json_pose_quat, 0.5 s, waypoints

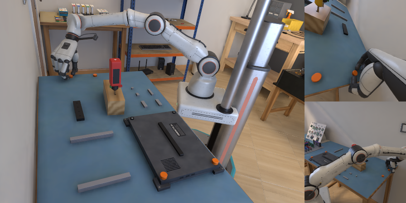R 777 158 797, 0 1 -100, 11 99 1, 14, tips 24 41 155, 25 91 156, 9 61 105, -14 57 94, -30 55 85. Base. Camera 294 1148 1345, 3 -85 -52, -99 -11 13
{"arm": {"position": [0.777, 0.158, 0.797], "rotation": [0.002, -0.056, -0.998, -0.003], "gripper": 0.014, "thumb": [0.024, 0.041, 0.155], "index": [0.025, 0.091, 0.156], "middle": [0.009, 0.061, 0.105], "ring": [-0.014, 0.057, 0.094], "little": [-0.030, 0.055, 0.085]}, "base": [0.000, 0.000, 0.000]}

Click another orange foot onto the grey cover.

{"arm": {"position": [0.777, 0.157, 0.795], "rotation": [0.000, -0.056, -0.998, 0.001], "gripper": 0.005, "thumb": [0.024, 0.047, 0.155], "index": [0.025, 0.085, 0.157], "middle": [0.009, 0.063, 0.105], "ring": [-0.014, 0.058, 0.093], "little": [-0.030, 0.055, 0.084]}}
